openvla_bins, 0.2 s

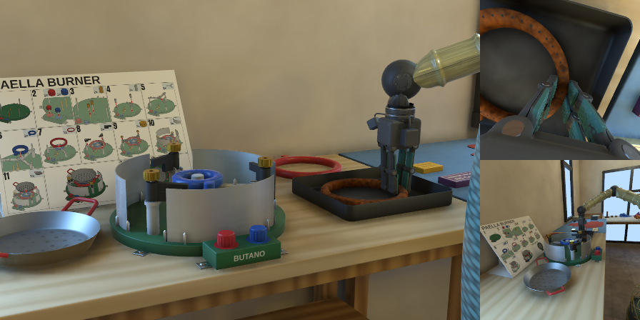R 349 52 1477, -1 97 24, 93 -8 35, 21. Base. Camera 406, 0 -97 -24

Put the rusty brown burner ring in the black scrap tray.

128 129 128 129 129 126 75 128 128 128
